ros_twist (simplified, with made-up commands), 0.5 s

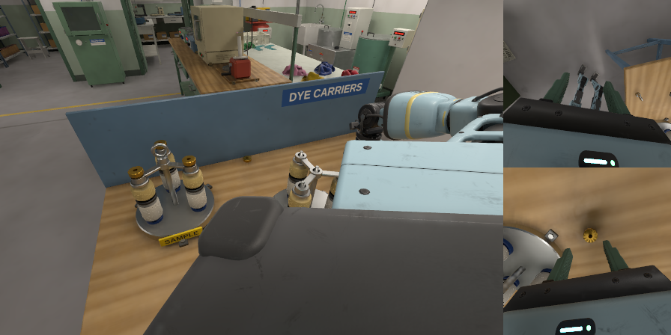R 45 -764 96, 0 1 -100, -71 -71 -1, 58. L 398 253 317, 0 1 -100, 31 -95 0, 64. Base. Head -66 38. Camera 124 -79 576, 32 -72 -61, -91 -41 0

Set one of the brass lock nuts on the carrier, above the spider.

right_twist: {linear: {x: -0.004, y: -0.005, z: -0.038}, angular: {x: 0.00, y: 0.00, z: 0.01}}
right_gripper: {position: 0.058}
left_twist: {linear: {x: 0.000, y: 0.000, z: 0.000}, angular: {x: 0.00, y: 0.00, z: 0.00}}
left_gripper: {position: 0.064}
cmd_vel: {linear: {x: 0.000, y: 0.000}, angular: {z: 0.000}}
head: {pan: 0.00, tilt: 0.00}
